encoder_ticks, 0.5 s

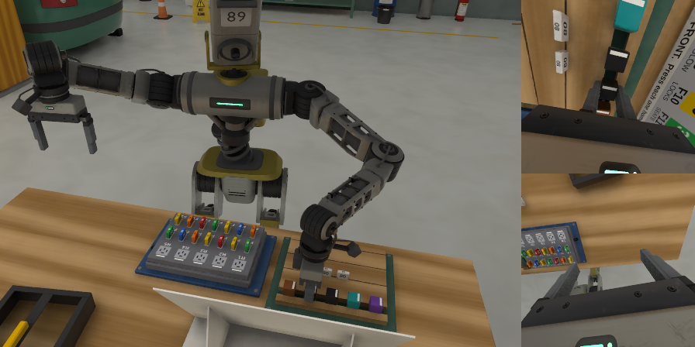R joints 128 62 -100 97 -69 111 -143, 400 -330 314, 0 0 -100, 0 -100 0, 110. L joints 74 44 -79 82 79 -88 121, 510 256 34, 0 0 -100, 99 -11 0, 27. Torso joints 426. Base. Camera 1177 208 790, -83 -9 -55, -12 99 1
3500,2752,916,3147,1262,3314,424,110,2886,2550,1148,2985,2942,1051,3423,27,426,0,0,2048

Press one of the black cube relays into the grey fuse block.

3500,2752,916,3147,1262,3314,423,110,2932,2558,1175,3010,2968,985,3425,0,426,0,0,2048
